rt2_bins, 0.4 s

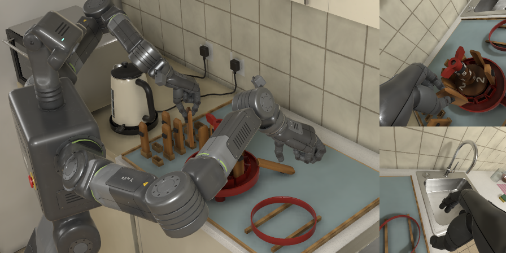R 480 -345 316, 11 23 -97, 91 -42 0, 59, tips 15 10 125, 23 84 125, 6 83 126, -10 40 66, -22 39 59. L 381 83 243, 1 0 -100, -99 16 0, 0, tips 15 -37 124, 16 -59 125, 7 -45 63, -10 -43 56, -22 -42 51. Base. Camera -188 -1380 1186, 31 79 -53, 91 -40 -7

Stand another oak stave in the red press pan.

0 128 128 128 128 128 128 100 128 128 128 128 128 128 128 128 128 128 128 128 128 128 128 123 102 104 128 128 115 255 128 128 128 128 128 128 128 128 128 128 128 128 128 128 128 128 128 128
